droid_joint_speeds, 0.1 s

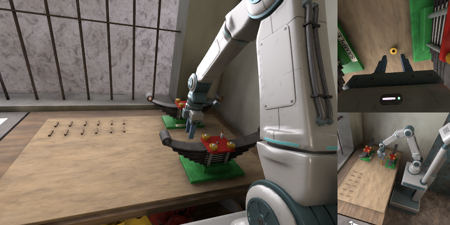R joints 6 25 4 115 -2 40 95, 509 -22 85, 0 0 -100, -99 11 0, 39. Torso joints 495. Base. Camera -32 256 462, 86 -27 -44, -25 -96 11

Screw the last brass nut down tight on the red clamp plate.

[-0.02, 0.19, -0.03, 0.03, 0.00, -0.22, 0.00, 0.65, 0.000, 0.000, 0.000, 0.00]
